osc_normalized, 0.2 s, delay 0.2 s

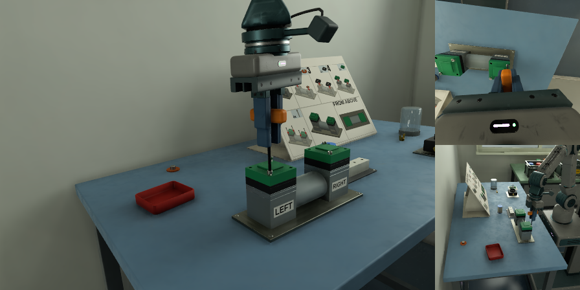R 381 258 159, 0 0 -100, -21 98 0, 15. Base. Camera 44 563 275, 82 -51 -26, -55 -83 -6

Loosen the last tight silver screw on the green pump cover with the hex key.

[0.000, -0.001, 0.006, 0.003, -0.013, -0.633, 1.00, 0.000, 0.000, 0.000]
